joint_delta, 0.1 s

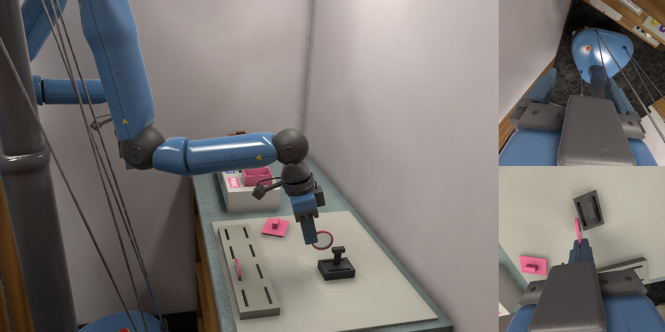R joints 36 3 99 3 -87 -13, 436 -459 89, 24 -10 -97, -40 -92 0, 3. L joints -4 -45 130 0 -85 4, 165 209 64, 0 0 -100, 0 -100 0, 94. Torso joints 830. Base. Camera -62 -1143 617, 41 82 -40, 90 -44 2

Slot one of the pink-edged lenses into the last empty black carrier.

R522535440525517398497 L505500500500501495500 B500500500
